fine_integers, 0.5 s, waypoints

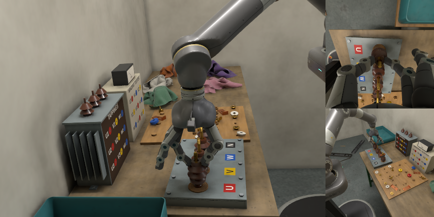R 591 459 121, 2 -1 -100, 100 -9 3, 22, tips 0 -25 175, 30 95 176, 0 21 178, -30 95 176. Camera 546 1253 573, 14 -93 -35, -99 -11 -10
59104,45861,12138,23015,21062,218,2198,0,-2453,17503,3034,9480,17607,0,2074,17791,-3034,9452,17607

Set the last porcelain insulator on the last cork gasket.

59080,45832,10395,23007,21060,282,746,0,-1093,17039,3034,9443,17623,0,-115,16955,-3034,9442,17609
